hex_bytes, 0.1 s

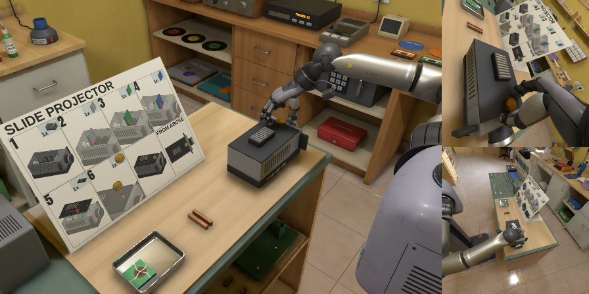R 160 564 837, 0 100 0, -100 0 5, 43, tips 13 12 105, 20 67 105, 5 67 106, -9 35 50. Base. Camera 1483, 0 62 79, 100 0 0

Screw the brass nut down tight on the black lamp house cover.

80180373D8008008006068008008008008008008008008008077FC810800800800
